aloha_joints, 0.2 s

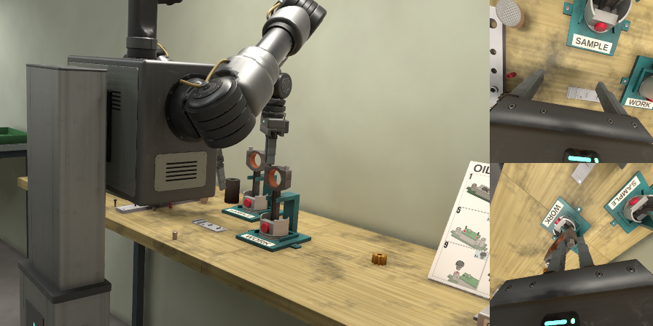R joints 127 -15 -125 84 -47 40 -137, 499 71 1088, 0 0 -100, 50 87 0, 22. L joints 111 44 -124 129 -64 -15 -4, 465 300 974, 26 0 -97, 9 -100 2, 99. Torso joints 772. Base. Camera -503 -1024 1343, 63 76 -18, 77 -63 6
[1.945, 0.773, -2.165, 2.260, -1.116, -0.253, -0.078, 0.90, 2.214, -0.270, -2.188, 1.460, -0.816, 0.692, -2.384, 0.20, 0.772, 0.000, 0.000, 0.000]

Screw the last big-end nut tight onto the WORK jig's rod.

[1.945, 0.774, -2.165, 2.260, -1.116, -0.253, -0.078, 0.90, 2.216, -0.272, -2.187, 1.458, -0.817, 0.695, -2.382, 0.08, 0.772, 0.000, 0.000, 0.000]
